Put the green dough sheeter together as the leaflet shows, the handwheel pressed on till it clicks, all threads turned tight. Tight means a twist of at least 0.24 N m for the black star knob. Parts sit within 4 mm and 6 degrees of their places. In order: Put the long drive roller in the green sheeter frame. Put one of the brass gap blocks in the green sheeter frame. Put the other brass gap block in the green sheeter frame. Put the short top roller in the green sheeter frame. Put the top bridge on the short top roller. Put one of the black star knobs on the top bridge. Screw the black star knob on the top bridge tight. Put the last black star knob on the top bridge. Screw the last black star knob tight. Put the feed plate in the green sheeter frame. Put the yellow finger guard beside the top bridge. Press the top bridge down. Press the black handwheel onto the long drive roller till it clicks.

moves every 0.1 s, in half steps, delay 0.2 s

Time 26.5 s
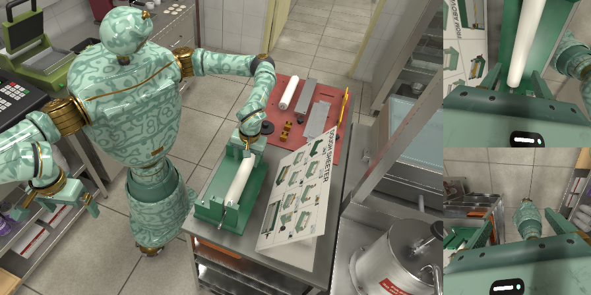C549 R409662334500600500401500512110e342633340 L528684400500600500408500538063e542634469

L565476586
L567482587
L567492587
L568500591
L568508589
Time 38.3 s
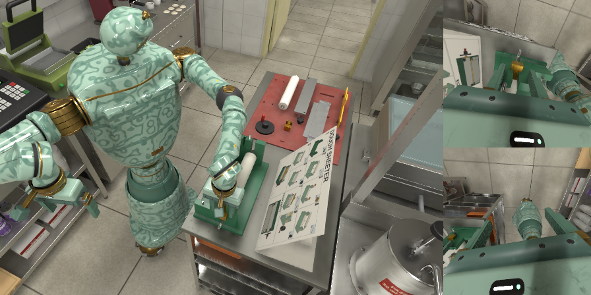C549 R409662334500600500401500512110e342633340 L507689352499600498407500537048e512637426

L579444550
L584464560502502500500
L587476565
L585486572
L581492576
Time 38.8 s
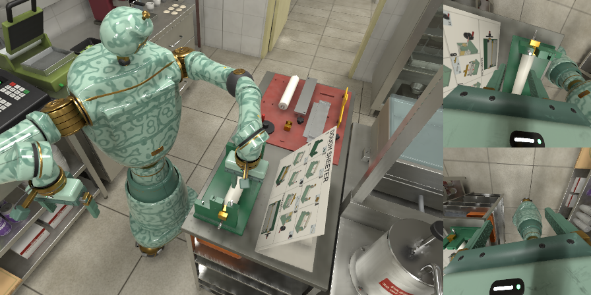C549 R409662334500600500401500512110e342633340 L522672361499600497407500537048e521628436

L580498581
L574504582
L571508584502502500500e541502576
L569508587
L566510589
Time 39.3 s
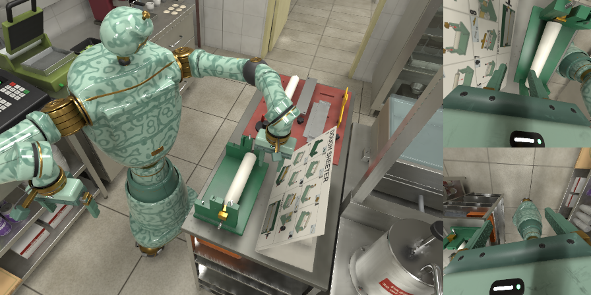C549 R409662334500600500401500512110e342633340 L546670383499600498408500538048e536629454

L562514592502500500500
L558516593
L554516596
L551518598
L549520601502500500500
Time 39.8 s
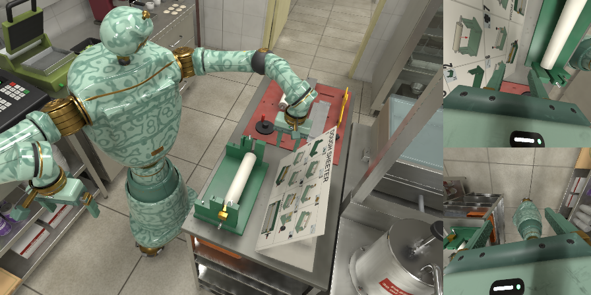C549 R409662334500600500401500512110e342633340 L563673406499600498408500539048e544632476

L545522599
L541522600
L536524603502502500500
L532526606
L528530605
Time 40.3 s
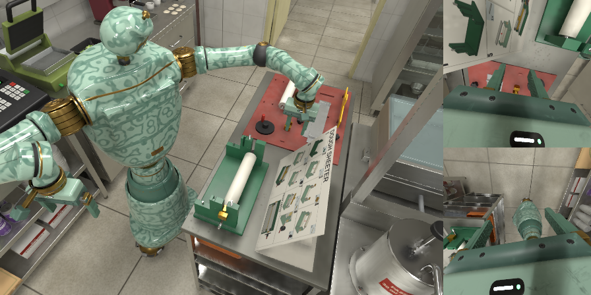C549 R409662334500600500401500512110e342633340 L575679432500600499408500539048e546637498

L525532603
L519536602
L513540601
L508548596502500500500
L502556587
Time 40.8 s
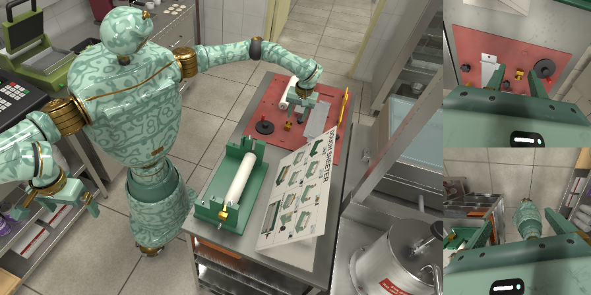C549 R409662334500600500401500512110e342633340 L582687460500600499408500540048e541642519

L499558561
L499554537
L499542514
L499530504
L498516500
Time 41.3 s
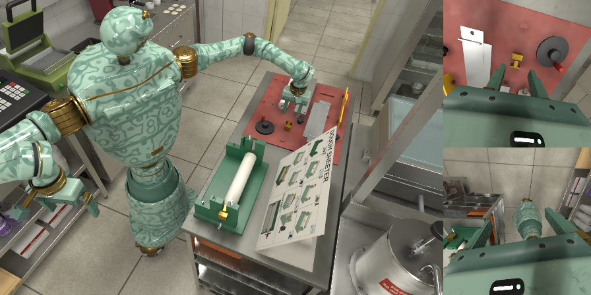C549 R409662334500600500401500512110e342633340 L583700478500600500408500540048e534645532

L500508500
L500502500
hold
hold
L498506498
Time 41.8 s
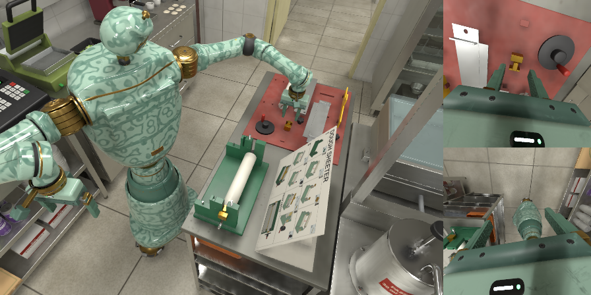C549 R409662334500600500401500512110e342633340 L583706479500600500408500540048e534645532

L497514493
L495526485
L494538481
L495546485
L499546492500500500500
L500534498
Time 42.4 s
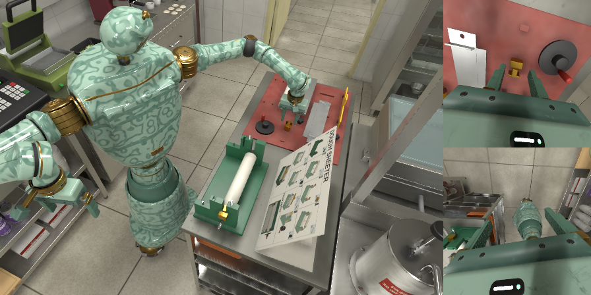C549 R409662334500600500401500512110e342633340 L582712476500600500408500540048e535647530

L498522500
L498508500500500500500
hold
L500500500
hold
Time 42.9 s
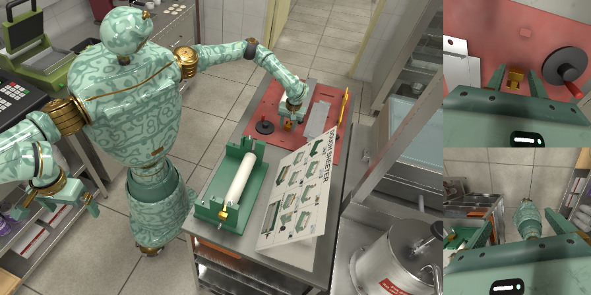C549 R409662334500600500401500512110e342633340 L582720475500600500408499540048e536649529

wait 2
L498498500500500500460
L500498500500500500460
L500498500500500500460
L500500500500500500490
L500492500500500500490
